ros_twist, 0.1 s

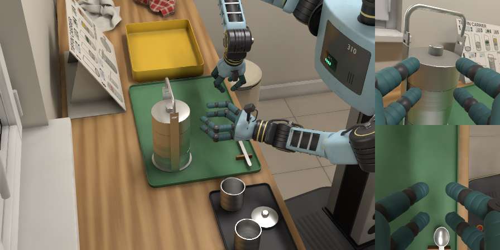R 358 -231 134, -7 -35 -93, -98 20 0, 16, tips 19 -16 131, 19 16 131, -19 16 131, -19 -17 132. L 518 -37 196, 72 -69 4, -69 -71 14, 36, tips 19 26 131, 19 -26 131, -19 -26 131, -19 26 131. Base. Camera 1036 994 1151, -31 -70 -65, -91 40 0

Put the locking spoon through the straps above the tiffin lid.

right_twist: {linear: {x: 0.030, y: 0.210, z: -0.063}, angular: {x: 0.00, y: 0.00, z: 0.00}}
right_gripper: {position: 0.016}
right_thumb: {thumb_x: 0.000, thumb_y: 0.000, thumb_z: 0.000}
right_index: {index_x: 0.000, index_y: 0.000, index_z: 0.000}
right_middle: {middle_x: 0.000, middle_y: 0.000, middle_z: 0.000}
right_ring: {ring_x: 0.000, ring_y: 0.000, ring_z: 0.000}
left_twist: {linear: {x: 0.027, y: 0.036, z: -0.039}, angular: {x: -0.35, y: -0.33, z: -0.34}}
left_gripper: {position: 0.036}
left_thumb: {thumb_x: 0.000, thumb_y: 0.000, thumb_z: 0.000}
left_index: {index_x: 0.000, index_y: 0.000, index_z: 0.000}
left_middle: {middle_x: 0.000, middle_y: 0.000, middle_z: 0.000}
left_ring: {ring_x: 0.000, ring_y: 0.000, ring_z: 0.000}
cmd_vel: {linear: {x: 0.000, y: 0.000}, angular: {z: 0.00}}
